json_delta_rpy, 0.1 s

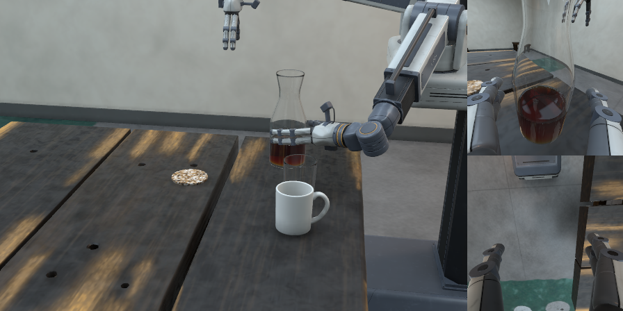R 650 61 1049, 0 0 -100, 0 100 0, 126, tips 0 -75 146, 12 74 147, -12 74 147. L 418 448 899, 79 -59 -16, -59 -81 1, 126, tips 0 75 145, 12 -74 147, -12 -74 147. Camera 313 2033 1466, 15 -91 -38, -99 -17 0

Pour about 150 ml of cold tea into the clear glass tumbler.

{"left": {"position": {"x": 6.0, "y": -4.0, "z": -2.4}, "rotation": {"roll": 0.1, "pitch": -0.4, "yaw": 0.0}, "grip": 0.97, "thumb": {"thumb_x": 0.0, "thumb_y": -1.0, "thumb_z": 0.0}, "index": {"index_x": 0.0, "index_y": 1.0, "index_z": 0.0}, "middle": {"middle_x": 0.0, "middle_y": 1.0, "middle_z": 0.0}}}
